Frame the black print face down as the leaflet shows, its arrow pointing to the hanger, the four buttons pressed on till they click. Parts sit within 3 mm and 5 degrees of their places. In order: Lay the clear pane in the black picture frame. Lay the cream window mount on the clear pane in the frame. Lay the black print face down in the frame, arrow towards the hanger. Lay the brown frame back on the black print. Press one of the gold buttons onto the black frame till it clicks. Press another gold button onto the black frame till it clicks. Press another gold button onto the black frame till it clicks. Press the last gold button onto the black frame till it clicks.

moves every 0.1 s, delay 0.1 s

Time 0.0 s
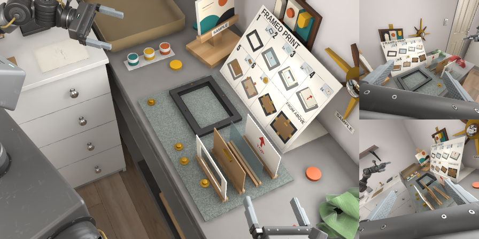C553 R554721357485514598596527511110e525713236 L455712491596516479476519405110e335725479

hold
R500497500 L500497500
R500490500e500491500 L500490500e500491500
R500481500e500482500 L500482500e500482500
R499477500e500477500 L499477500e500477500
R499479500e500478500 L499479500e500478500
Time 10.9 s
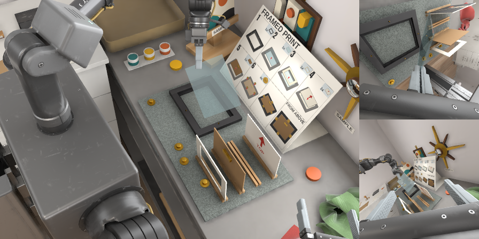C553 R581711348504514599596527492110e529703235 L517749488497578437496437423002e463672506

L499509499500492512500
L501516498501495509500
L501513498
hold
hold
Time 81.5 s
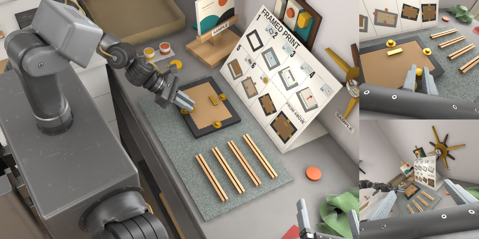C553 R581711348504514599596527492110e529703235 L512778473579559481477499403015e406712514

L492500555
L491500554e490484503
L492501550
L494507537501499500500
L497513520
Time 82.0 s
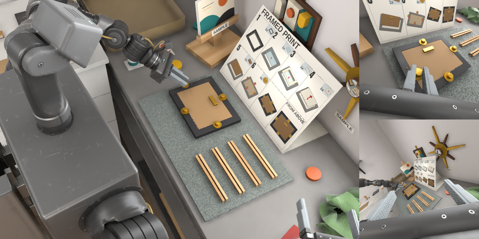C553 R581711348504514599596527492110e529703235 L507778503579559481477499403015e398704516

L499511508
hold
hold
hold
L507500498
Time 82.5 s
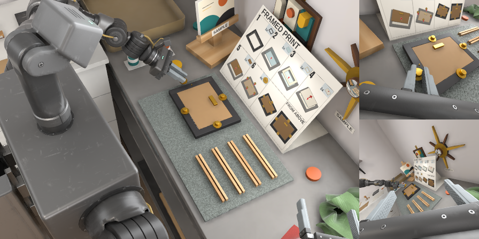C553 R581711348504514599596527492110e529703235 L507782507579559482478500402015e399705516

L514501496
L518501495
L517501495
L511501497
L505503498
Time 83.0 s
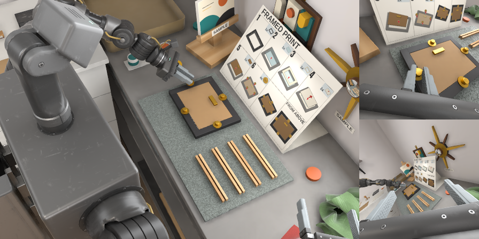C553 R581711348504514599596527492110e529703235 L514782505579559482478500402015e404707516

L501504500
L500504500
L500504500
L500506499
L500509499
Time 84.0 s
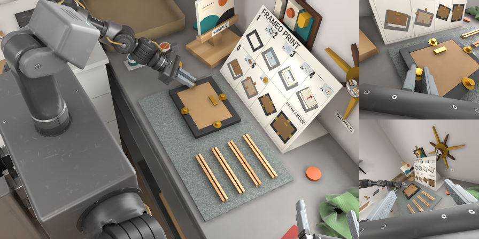C553 R580710347504514599596527492110e529702235 L514786504581557483478501402016e406711515

L499522500
L499523500
hold
L499522500
L499516500
L499509500
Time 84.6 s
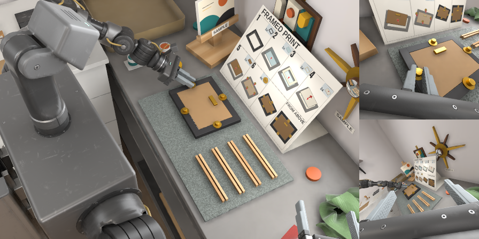C553 R580710347504514599596527492110e529703235 L514786504581556482478501402015e406712515

L499505500
L500501500500500503512
L500500500
hold
hold
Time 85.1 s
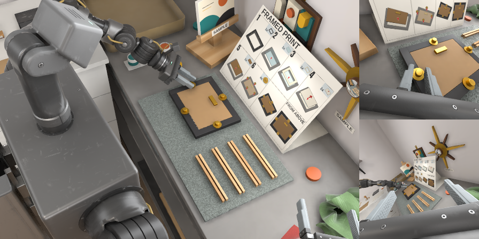C553 R581711348504514599596527492110e529703235 L515786505579559482478500402027e406710515

hold
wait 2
L499487500
L498472499500500500539
L490459498
L480455497
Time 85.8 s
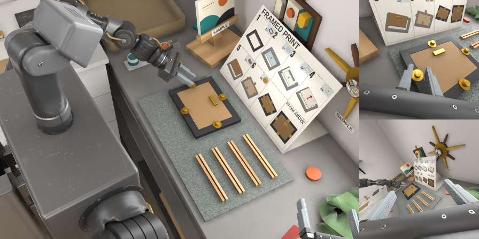C553 R581711348504514599596527492110e529703235 L514781504579559483478500402027e404707516

L471454495
L466456494
L464459494
L465461494499501500500
L472469495
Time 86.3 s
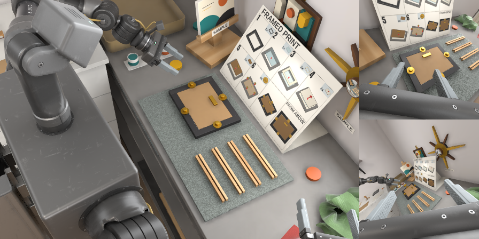C553 R581711348504514599596527492110e529703235 L500758502579559483479501402066e386693515

L480478496
L490488498
hold
hold
hold
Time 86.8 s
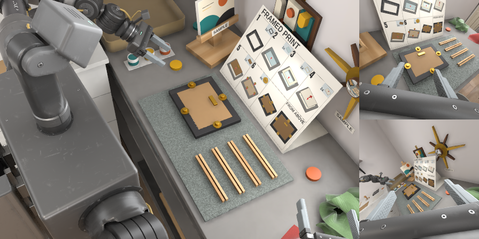C553 R581711348504514599596527492110e529703235 L491748500579559482478500403066e376687512

hold
hold
hold
hold
hold
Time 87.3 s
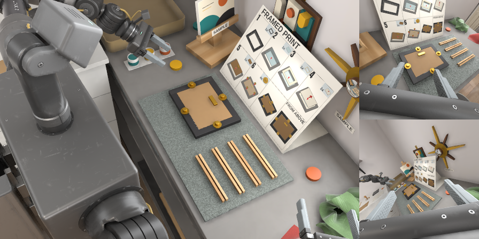C553 R581711348504514599596527492110e529703235 L491748500579559482478500403066e377687512

hold
hold
hold
hold
hold
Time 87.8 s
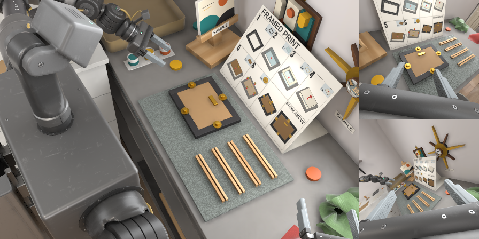C553 R581711348504514599596527492110e529703235 L491748501579559482478500403066e377687512

done
